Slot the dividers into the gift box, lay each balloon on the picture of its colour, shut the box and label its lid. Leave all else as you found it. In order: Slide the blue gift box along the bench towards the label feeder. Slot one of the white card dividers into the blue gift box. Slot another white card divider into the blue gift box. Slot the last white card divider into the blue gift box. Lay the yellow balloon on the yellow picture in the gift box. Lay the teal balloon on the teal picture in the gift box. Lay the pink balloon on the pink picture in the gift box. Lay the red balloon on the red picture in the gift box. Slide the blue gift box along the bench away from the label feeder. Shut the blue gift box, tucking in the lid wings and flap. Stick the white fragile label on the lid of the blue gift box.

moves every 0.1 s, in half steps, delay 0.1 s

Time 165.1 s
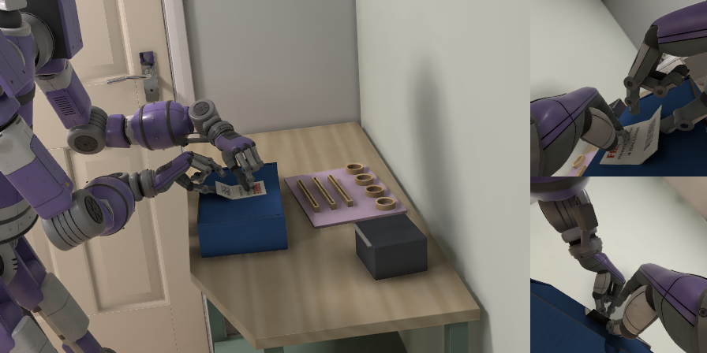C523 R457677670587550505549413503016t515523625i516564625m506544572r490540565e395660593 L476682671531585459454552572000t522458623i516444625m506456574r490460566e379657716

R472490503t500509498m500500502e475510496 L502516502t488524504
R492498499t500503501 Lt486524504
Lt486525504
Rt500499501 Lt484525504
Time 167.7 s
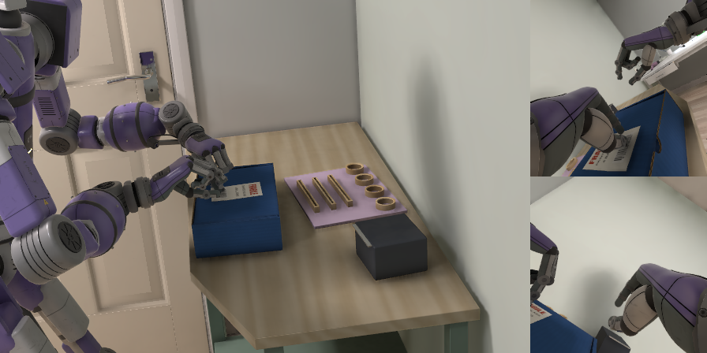C523 R462665633585550517549414510009t514530624i516564625m507543574r490540566e396651548 L459681669532586459454552572000t515462624i516444625m506456574r490460566e362656717

R534490419500490500500e497442423 L500502500
R527492436500492500500 L504488499t500505501
R517494460500494500500 L510476500
R507498483 L529476501
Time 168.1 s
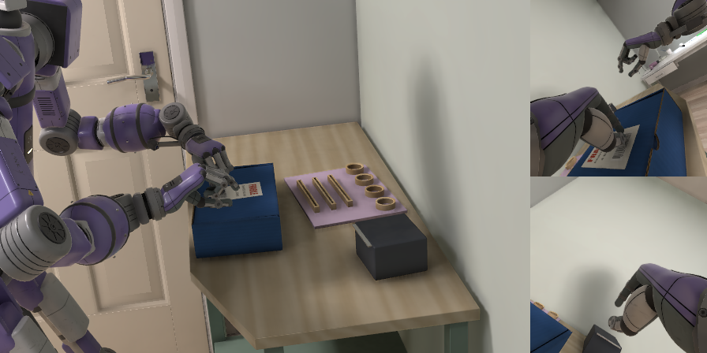C523 R469663617583550524549414514009t514530624i516564625m507543574r490540566e395639532 L459681669531586459454551572000t515461624i516444625m506456574r490460566e363656717

L551486503t500500501
L570494504t500499500
L578498502
L563508501
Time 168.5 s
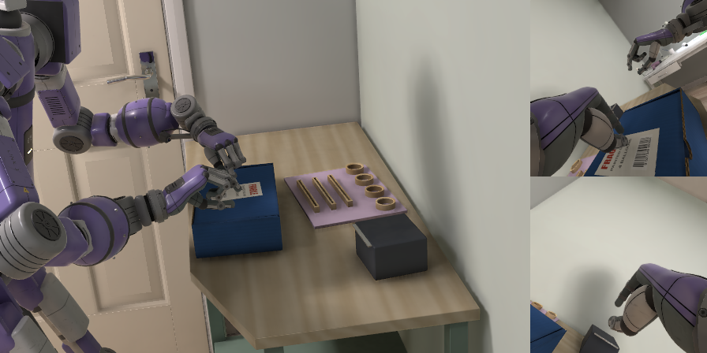C523 R469663615583550525548414515009t514530624i516564625m507543574r490540566e395638530 L468678669531586459454551572000t515463625i516444625m506456574r490460566e372656718

L543516501500500500500
L521524502
L508524501
L500518500
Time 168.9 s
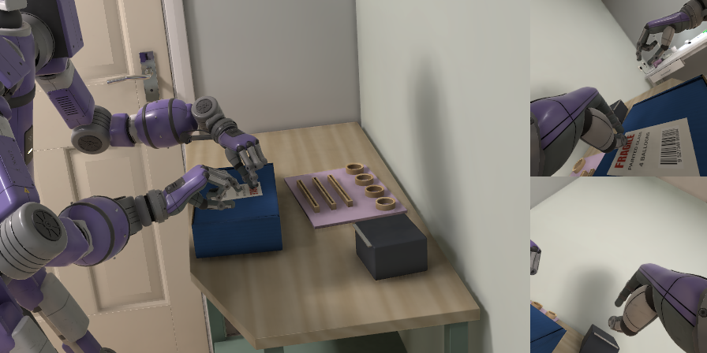C523 R469663615583550525548414515009t514530624i516564625m507543574r490540566e395638530 L478681670531586459454551572000t515461624i516444625m506456574r490460566e382657715

hold
L500500498t500505501
L500488498t500507502
L500478500t500507502
